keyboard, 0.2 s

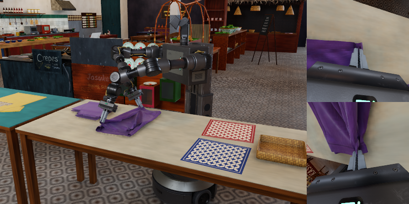R -95 647 2013, 45 87 -21, -79 49 37, 4. L -320 625 1653, -33 84 -42, -87 -9 49, 3. Base. Camera 689, 0 29 96, 100 0 0

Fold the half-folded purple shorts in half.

R> a5 f7 w2 k1 l1 x3 L> a6 f16 w2 x3
